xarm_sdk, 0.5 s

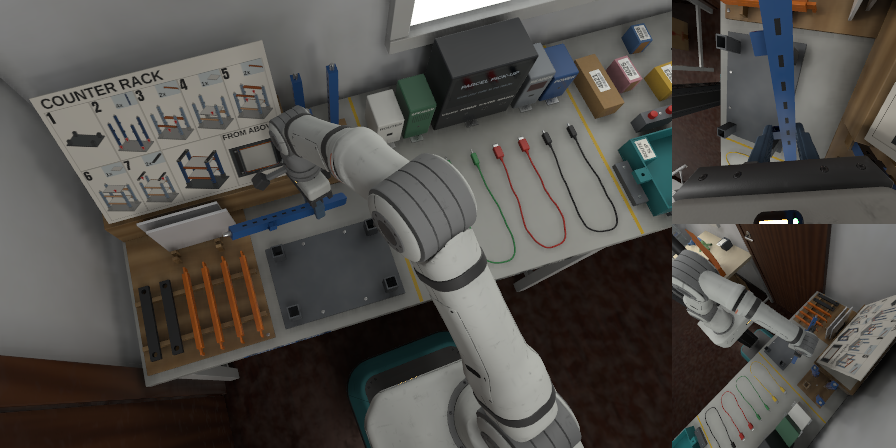R 562 162 935, -30 -2 -95, 93 23 -29, 31. Camera 206 235 1894, 30 -10 -95, -35 -94 -1
arm.set_servo_cartesian([561.7, 161.7, 935.4, -163.0, -2.8, 102.8])
arm.set_gripper_position(236)

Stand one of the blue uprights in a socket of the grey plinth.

arm.set_servo_cartesian([535.7, 195.7, 955.5, -157.4, -19.5, 115.0])
arm.set_gripper_position(0)
